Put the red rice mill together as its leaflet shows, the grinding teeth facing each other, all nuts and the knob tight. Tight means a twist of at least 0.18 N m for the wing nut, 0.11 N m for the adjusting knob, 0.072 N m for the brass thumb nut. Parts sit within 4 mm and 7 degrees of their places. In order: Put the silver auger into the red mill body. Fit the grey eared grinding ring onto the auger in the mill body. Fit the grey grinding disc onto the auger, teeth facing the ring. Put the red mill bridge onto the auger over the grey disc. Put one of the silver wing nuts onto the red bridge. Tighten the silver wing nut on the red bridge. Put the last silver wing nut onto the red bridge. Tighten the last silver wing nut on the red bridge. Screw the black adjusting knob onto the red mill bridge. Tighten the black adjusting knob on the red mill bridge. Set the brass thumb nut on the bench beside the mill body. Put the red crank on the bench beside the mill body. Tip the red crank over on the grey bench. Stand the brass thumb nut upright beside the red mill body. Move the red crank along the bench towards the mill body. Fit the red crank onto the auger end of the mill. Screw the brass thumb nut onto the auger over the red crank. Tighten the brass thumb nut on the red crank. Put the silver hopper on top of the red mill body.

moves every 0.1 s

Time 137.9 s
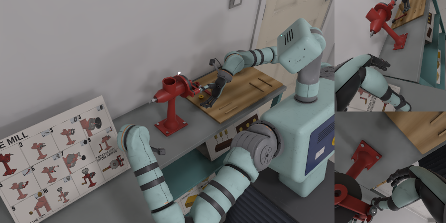C541 R535700502421500438514597482048t523511605i520571606m506572605e635682556 L479697424500600500498500400080t513510603i518411604m503411605e512694351

R501506500t473494497
R504500495t474496497
R507493491t475499496
R508487491t474501496
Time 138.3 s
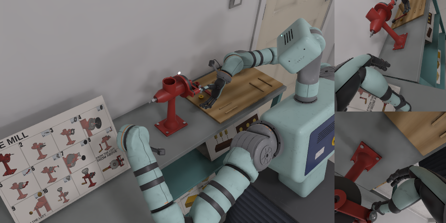C541 R535701502421500438514597482051t519508605i520571606m506572605e635683556 L479698424500600500498500400080t513510603i518411604m503411605e512694351

R507483492
R505481493t473496496
R502482496t472491496
R500485499t470485496
